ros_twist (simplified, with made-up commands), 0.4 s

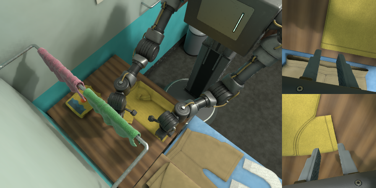R 653 -149 850, -4 -2 -100, 84 54 -4, 33. L 573 99 850, 0 0 -100, -100 -1 0, 30. Base. Camera 854 218 1882, -32 -33 -89, -68 73 -2

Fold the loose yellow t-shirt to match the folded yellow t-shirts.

right_twist: {linear: {x: -0.001, y: 0.000, z: -0.087}, angular: {x: 0.00, y: 0.00, z: 0.00}}
right_gripper: {position: 0.033}
left_twist: {linear: {x: 0.000, y: 0.000, z: -0.087}, angular: {x: 0.00, y: 0.00, z: 0.00}}
left_gripper: {position: 0.030}
cmd_vel: {linear: {x: 0.000, y: 0.000}, angular: {z: 0.000}}
